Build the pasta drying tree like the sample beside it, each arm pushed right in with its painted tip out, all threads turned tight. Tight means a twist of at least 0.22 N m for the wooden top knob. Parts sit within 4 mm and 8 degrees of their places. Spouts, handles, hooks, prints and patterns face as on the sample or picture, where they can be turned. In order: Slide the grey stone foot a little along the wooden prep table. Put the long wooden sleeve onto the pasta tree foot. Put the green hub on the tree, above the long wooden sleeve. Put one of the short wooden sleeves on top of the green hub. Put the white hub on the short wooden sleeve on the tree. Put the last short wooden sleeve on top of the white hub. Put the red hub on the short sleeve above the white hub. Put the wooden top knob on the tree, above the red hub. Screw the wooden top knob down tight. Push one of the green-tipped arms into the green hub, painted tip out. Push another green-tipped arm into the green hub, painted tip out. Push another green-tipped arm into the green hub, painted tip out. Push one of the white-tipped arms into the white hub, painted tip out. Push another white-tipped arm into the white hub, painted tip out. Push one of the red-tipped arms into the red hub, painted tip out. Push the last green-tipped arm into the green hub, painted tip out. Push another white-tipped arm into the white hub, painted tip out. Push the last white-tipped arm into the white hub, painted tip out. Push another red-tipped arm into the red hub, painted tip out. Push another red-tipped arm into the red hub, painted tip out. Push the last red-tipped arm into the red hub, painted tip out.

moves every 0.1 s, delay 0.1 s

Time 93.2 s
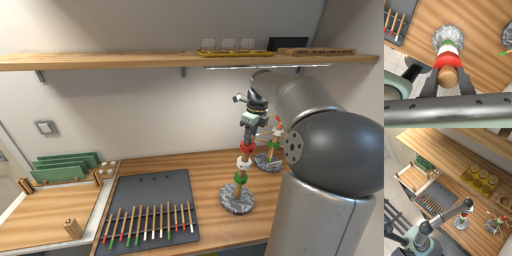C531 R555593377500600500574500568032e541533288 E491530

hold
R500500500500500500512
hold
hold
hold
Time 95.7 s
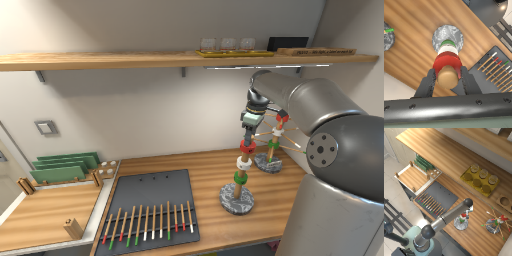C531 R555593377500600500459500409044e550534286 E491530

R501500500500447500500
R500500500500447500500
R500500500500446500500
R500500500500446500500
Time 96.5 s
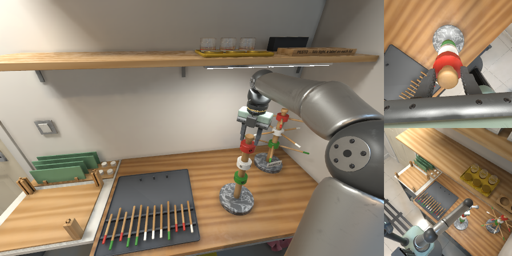C531 R555593377499600500582501443044e555535286 E491530

R501500500500500500460
R500500500500500500460
R500500500500500500460
R500500500500500500490
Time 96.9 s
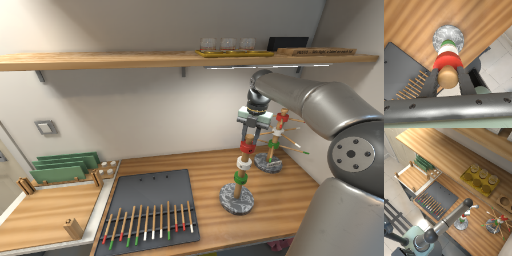C531 R555593377500600500583500444033e557535286 E491530

R500500500500500500490
R500500500500500500490
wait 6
R500500500500523500500
R500500500500546500500
R500500500500553500500
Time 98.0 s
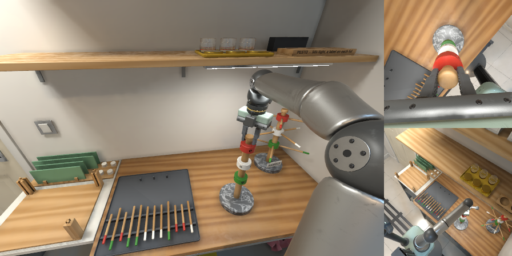C531 R555593377500600500559500419032e554535287 E491530

R500500500500553500500
R500500500500554500500
R500500500500554500500
R500500500500553500500
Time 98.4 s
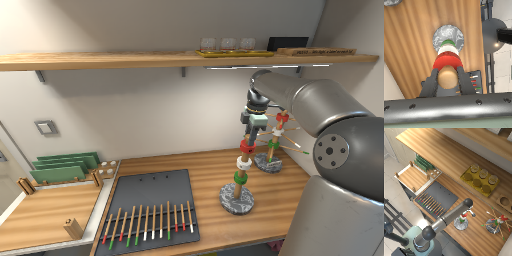C531 R555593377500600501481500402032e550534286 E491530

R500500500500553500500
R500500500499553501500e498500501
R500500500500554501500
R500500500500554500500
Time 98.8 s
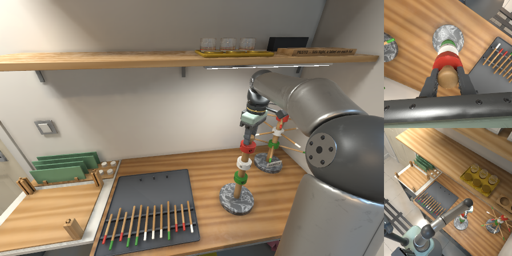C531 R555593377500600501421500439032e548533287 E491530

R500500500499553500500
R500500500499553501500
R500500500500554501500
R500500500500554501500
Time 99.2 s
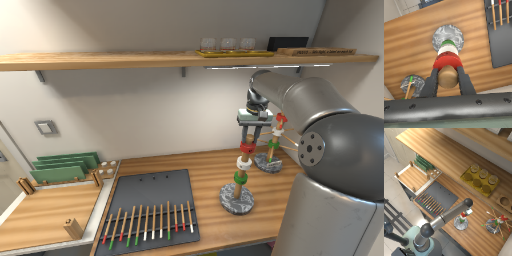C531 R555593377500600500401500517032e546533287 E491530

R500500500500553501500
R500500500500554501500
R500500500500554501500e500500500
R500500500500554500500
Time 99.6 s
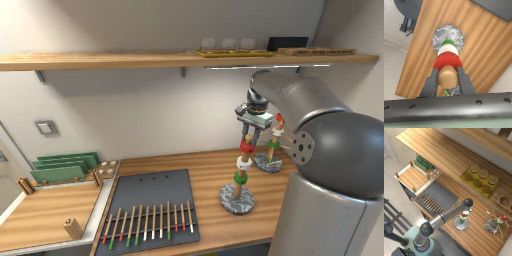C531 R555593377500600500455500589032e544533287 E491530

R500500500500553500500
R500500500500553500500
R500500500500554500500
R500500500500553500500
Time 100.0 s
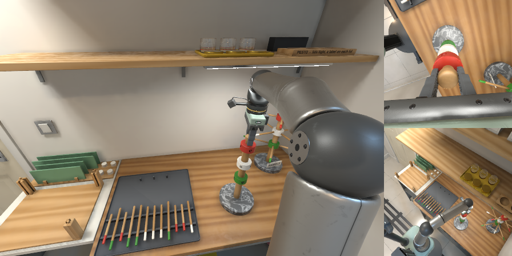C531 R555593377500600500535500594032e542533288 E491530

R500500500500550500500
R500500500500531500500
R500500500500510500500
hold
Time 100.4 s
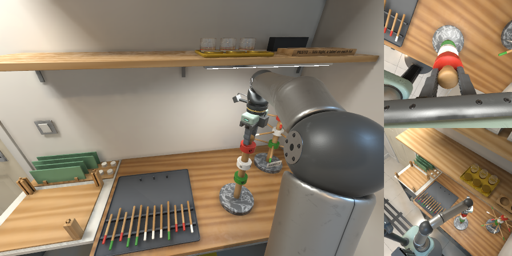C531 R555593377500600500574500568032e541533288 E491530

hold
R500500500500500500512
hold
hold
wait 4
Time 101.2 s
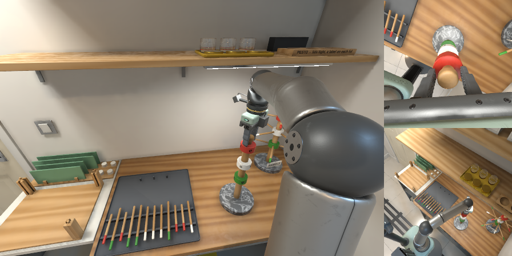C531 R555593377500600500574500567044e541533288 E491530

hold
R500500500500488500500
R500500500500466500500
R500500500500451500500
R500500500500447500500e506500499
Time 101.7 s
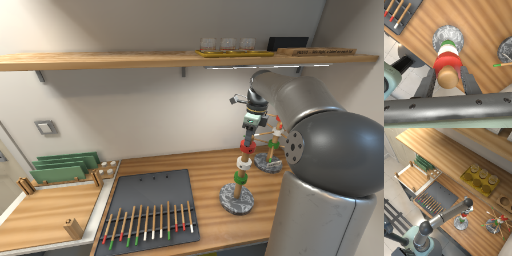C531 R555593377500600500537500593044e542533288 E491530

R500500500500447500500
R501500500500447500500
R500500500500446500500
R500500500500446500500
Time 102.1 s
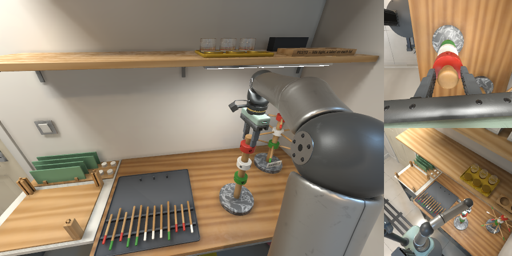C531 R555593377500600500457500590044e544533287 E491530

R500500500500447500500
R500500500500447500500
R500500500500447500500
R500500500500446500500e507501499
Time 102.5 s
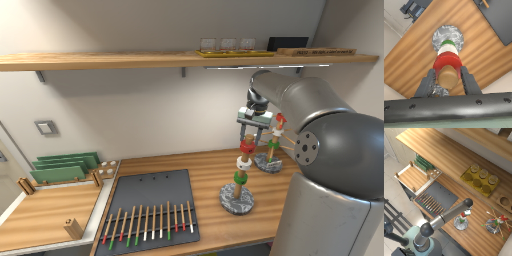C531 R555593377500600500408500540044e544533287 E491530

R500500500500446500500
R500500500500447500500
R499500500500447500500
R500500500500447500500
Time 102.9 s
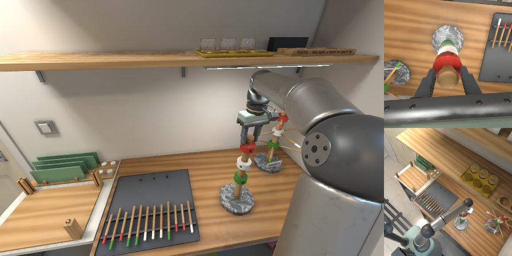C531 R555593377500600500409500459044e547533287 E491530

R501500500501446500500
R500500500501446500500e508502499
R500500500500447500500
R501500500500447500500
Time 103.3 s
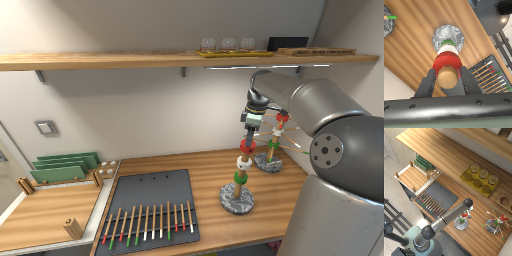C531 R555593377500600500468500405044e549533287 E491530

R499500500500447500500
R500500499500446500500
R500500500500446500500
R500500500500447500500e512502500
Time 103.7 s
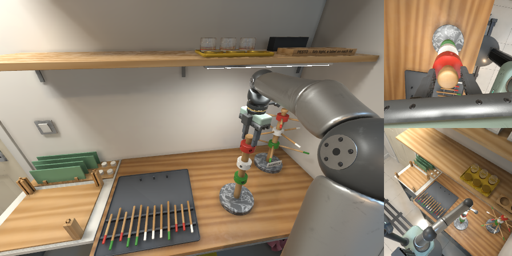C531 R555593377500600500548500412044e553534287 E491530

R500500500501459500500
R501500500501481500500
R500500500
hold
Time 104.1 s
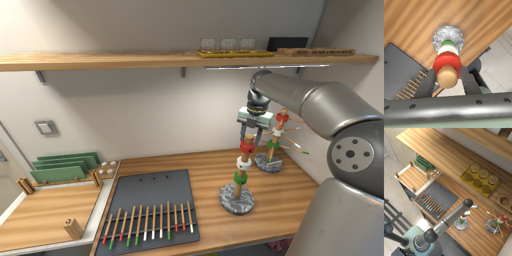C531 R555593377500600501583501444044e556535286 E491530

R500500500500500500460
R500500500500500500460
R500500500500500500467
hold
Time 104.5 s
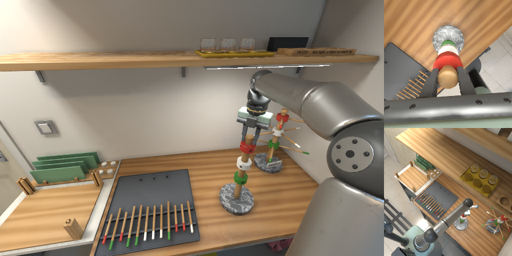C531 R555593377500600501583501444032e556535286 E491530

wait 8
R501500500499523500500
R501500500499546500500
R501500500500553500500
R501500500500554500500
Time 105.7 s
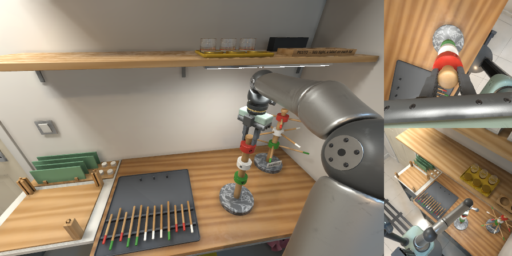C531 R555593377499600500542501409032e553534286 E491530

R501500500500554500500
R501500500500553500500
R501500500499553500500
R501500500499554500500e497500501
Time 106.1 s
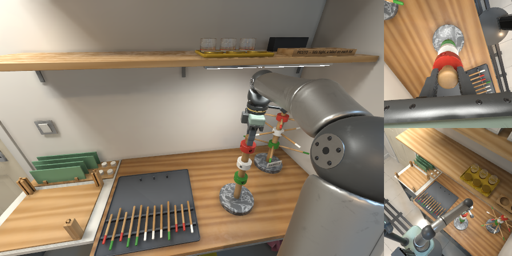C531 R555593377500600501471500404032e550534286 E491530

R501500500499554500500
R501499500499554500500
R500499500499553500500
R500499500500553501500
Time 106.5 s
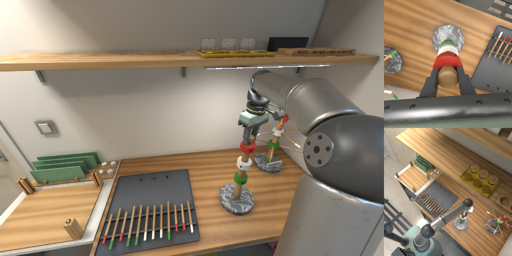C531 R555593377500600500406500466032e547533287 E491530

R501499500500554501500
R501499500500554501500
R501499500500554501500
R500499500500553501500
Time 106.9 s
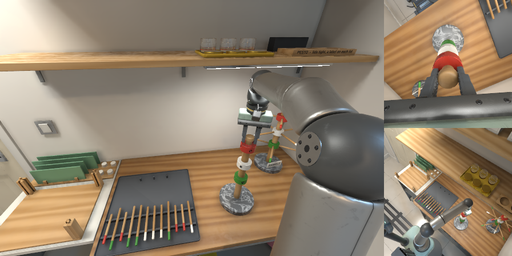C531 R555593377500600500411500546032e544533287 E491530

R500499500500553501500e500500500
R501499500500554501500
R501499500500554501500
R500499500500554500500
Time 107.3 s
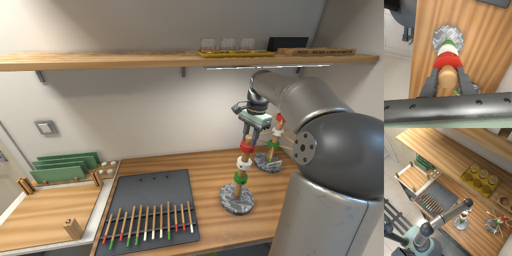C531 R555593377500600500464500593032e544533287 E491530

R501499500500553500500
R501499500500553500500
R501499500500554500500
R501499500500550500500
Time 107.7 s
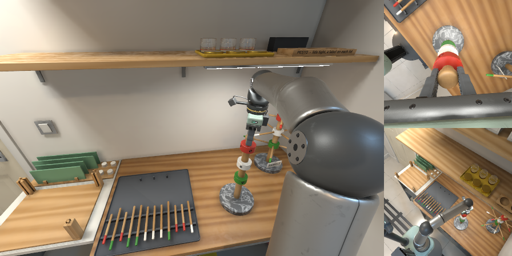C531 R555593377499600500553500585032e542533288 E491530

R501499500500531500500
hold
hold
hold
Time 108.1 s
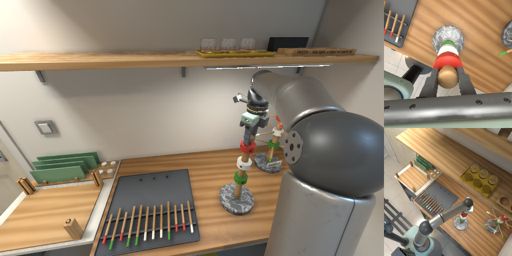C531 R555593377499600500574500567032e541533288 E491530

R501499500500500500512
hold
hold
hold
R499500500500487500500
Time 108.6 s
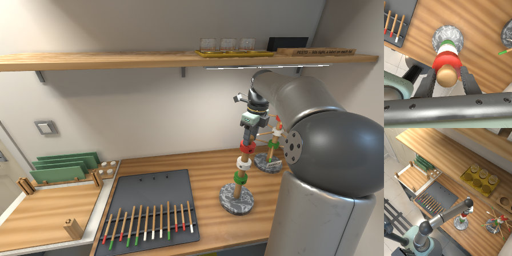C531 R555593377499600500574500567044e541533288 E491530

R499500500500465500500
R500500500500451499500
R501500500500447499500e506501499
R500500499500447500500
